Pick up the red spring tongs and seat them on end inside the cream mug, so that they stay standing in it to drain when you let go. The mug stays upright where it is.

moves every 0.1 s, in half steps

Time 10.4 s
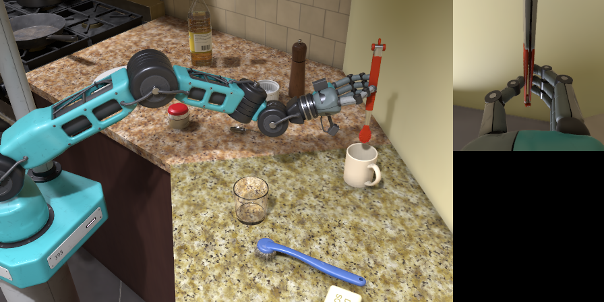C537 R577635487594465498505510599006t500489620i519510622m500509622r481509622

R502528500
R500548500502500500500
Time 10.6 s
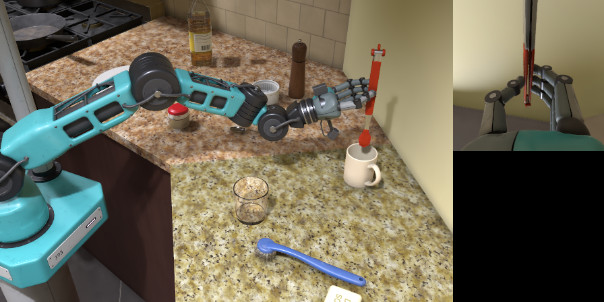C537 R577639487594465498505510599006t500489620i519510622m500509622r481509622

R500560498
R500566500
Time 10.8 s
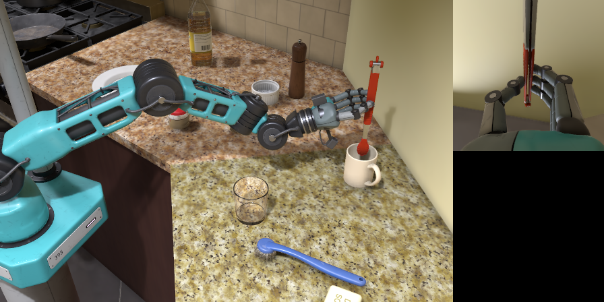C537 R577646487594466498505510599006t500489620i519510622m500509622r481509622

R500564500
R500558500
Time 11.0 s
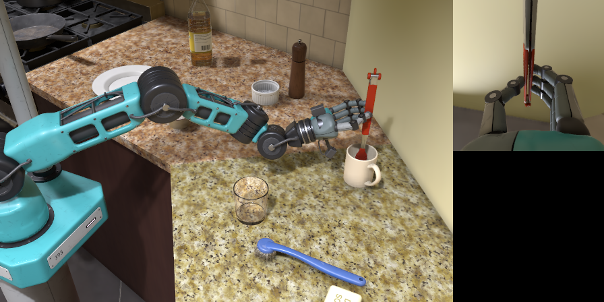C537 R577654487594466498505510599006t500489620i519510622m500509622r481509622

R500548498t500521489i500486493
R500536500
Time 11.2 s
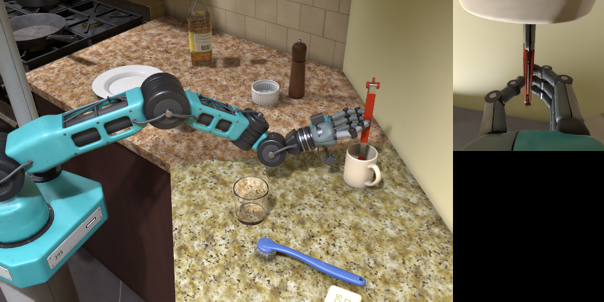C537 R577659487594466498505510599006t500489620i519510622m500509622r481509622

R500526500
R500518500
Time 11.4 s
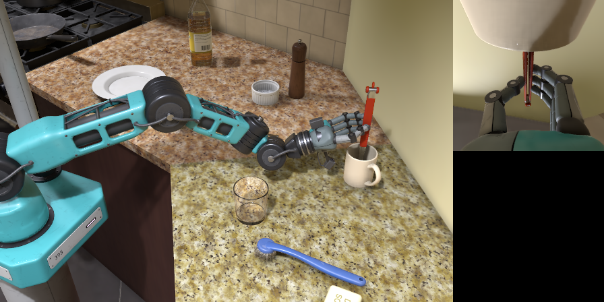C537 R577661487594466498505510599006t500488620i519509622m500509622r481509622

R500514500
hold
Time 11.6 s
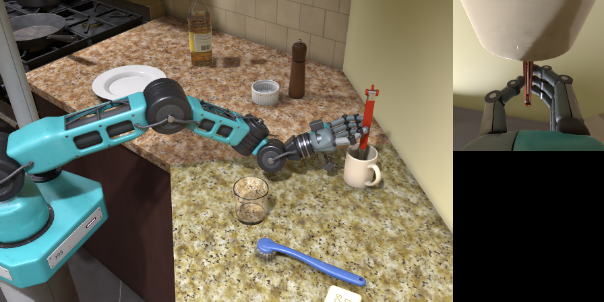C537 R577662487594465498505510599006t500488620i519509622m500509622r481509622

hold
Rt500516492i500490495m500491496r500490495
Rt500506498i500496499m500497499r500496499
Rt500499500i500501500m500501500r500501500
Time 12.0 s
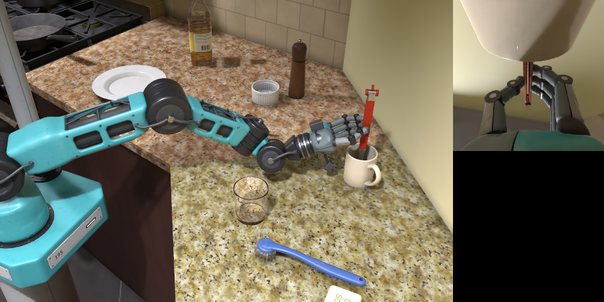C537 R577662487594466498505510599007t500488621i519510622m500510622r481509622

hold
Ri500501500m500501500r500501500
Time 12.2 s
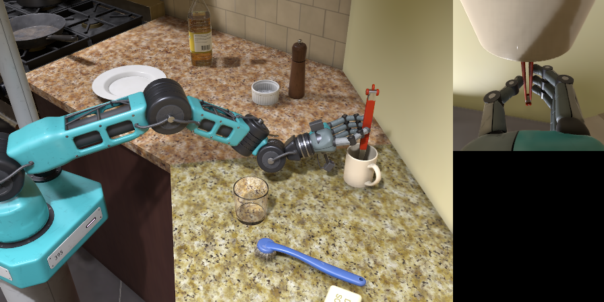C537 R577662487594466498505510599012t500485621i519512622m500512623r481511623

Rt500501499r500500499
Rt500501498i500501499m500501499r500501499
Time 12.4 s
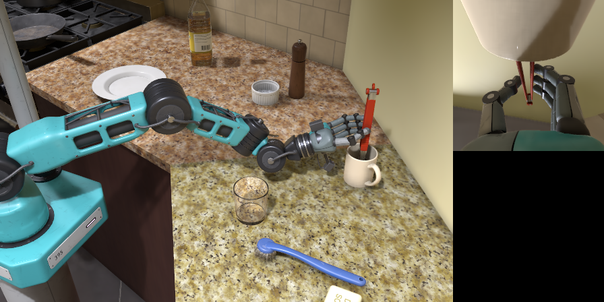C537 R577662487594466498505510599015t500483622i519513623m500513623r481513623

Rt500497499i500506499m500507499r500507499
Rt500492499i500511499m500512499r500512499
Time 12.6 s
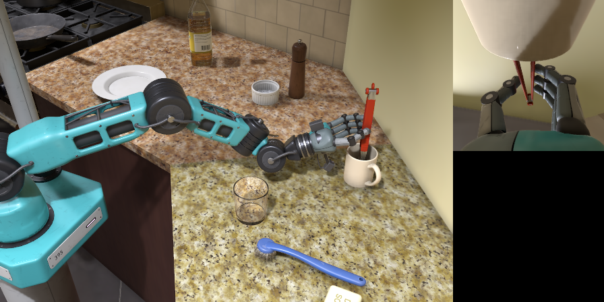C537 R577662487594466498505510599019t500481621i519515622m500515623r481515623

Rt500487499i500516500m500517499r500517499
Rt500483499i500518499m500519499r500514500
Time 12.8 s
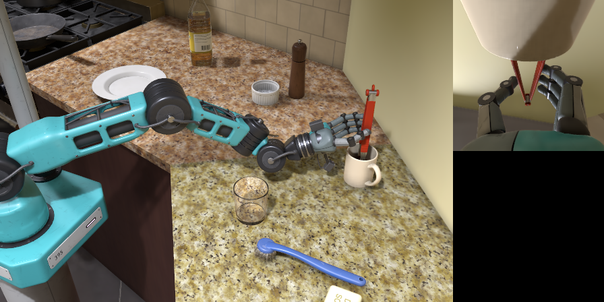C537 R577662487594466498505510599033t500475621i519524622m500524622r481523622

Rt500484500i500515500m500513501r500511501
Rt500492501i500506501m500505501
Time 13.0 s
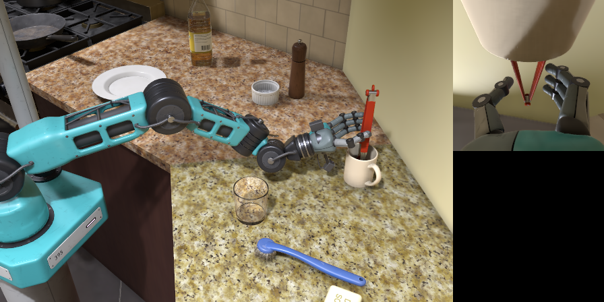C537 R577662487594466498505510599053t500466621i519534622m500534622r481531622

Rt500498501i500500501
hold
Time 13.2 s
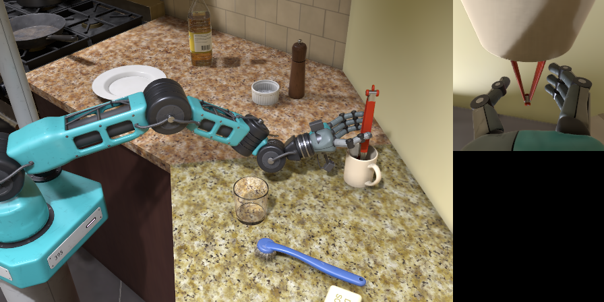C537 R577662487594466498505510599057t500463621i519536623m500535623r481533623

R492500500
R479500501t500501500
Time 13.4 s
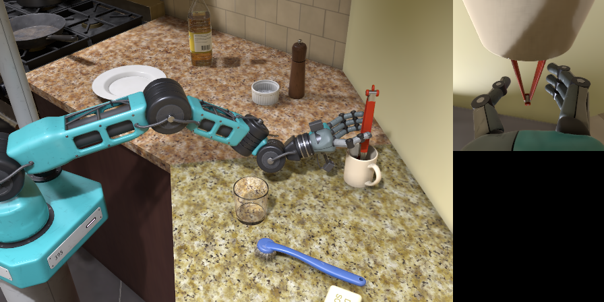C537 R576662487594466498505510599056t500464622i519535623m500534623r481534623

R463496501
R450488502
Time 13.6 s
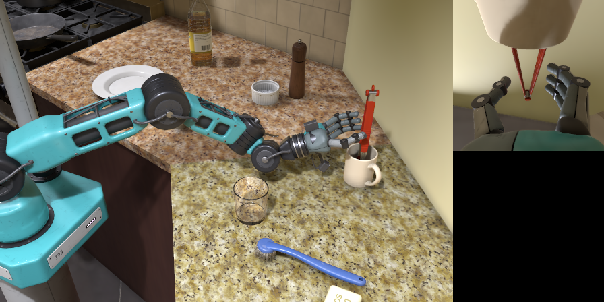C537 R573662487594466498505510599055t500464622i519534623m500534623r481534623

R439478503
R434470502
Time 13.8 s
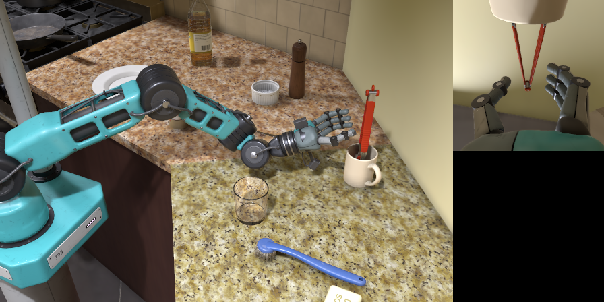C537 R566660487594466499505510599055t500464622i519534623m500534623r481534623

R438468501
R451470500
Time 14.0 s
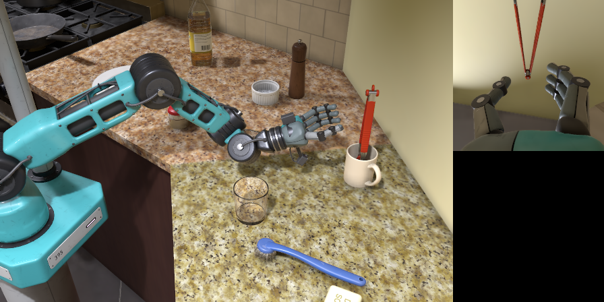C537 R559656487594466499505510599055t500464622i519534623m500534623r481534623

R467476502
R479484501
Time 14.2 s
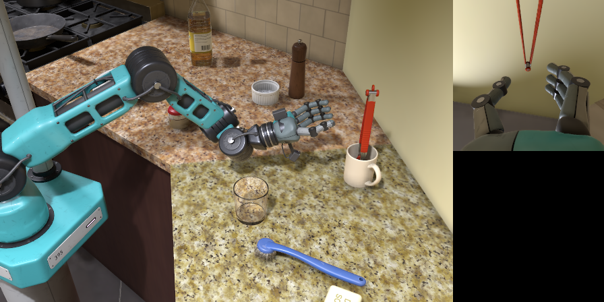C537 R555653487594466499505510599055t500464622i519534623m500534623r481534623

R490492500
hold
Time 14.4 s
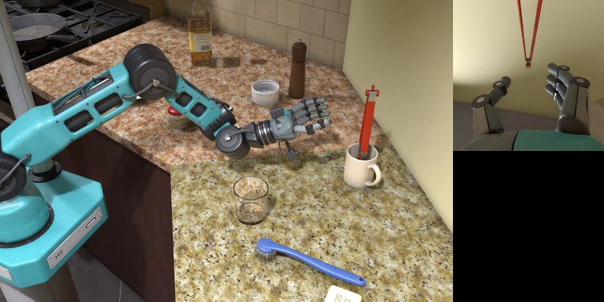C537 R553652487594466499505510599055t500464622i519534623m500534623r481534623

hold
hold
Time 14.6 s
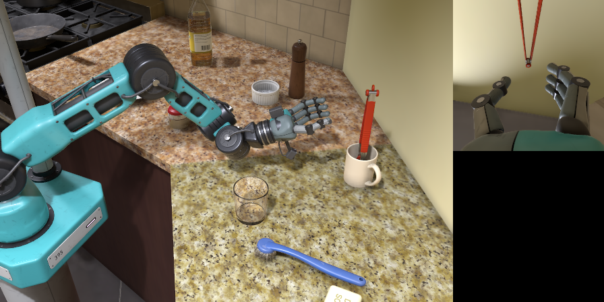C537 R553652487594466499505510599055t500464622i519534623m500534623r481534623

hold
hold
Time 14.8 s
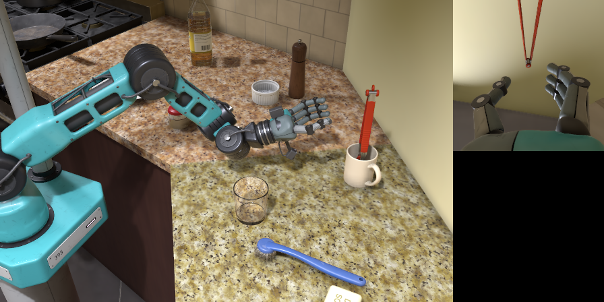C537 R553652487594466499505510599055t500464622i519534623m500534623r481534623

hold
hold
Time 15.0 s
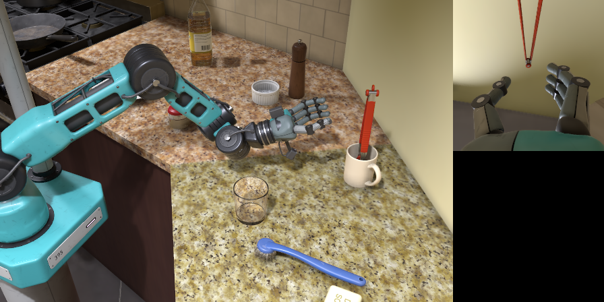C537 R553652487594466499505510599055t500464622i519534623m500534623r481534623

hold
hold
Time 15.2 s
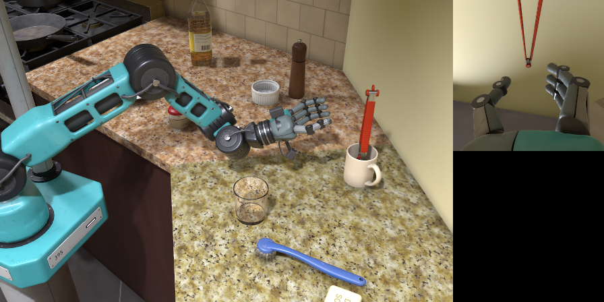C537 R553652487594466499505510599055t500464622i519534623m500534623r481534623

done
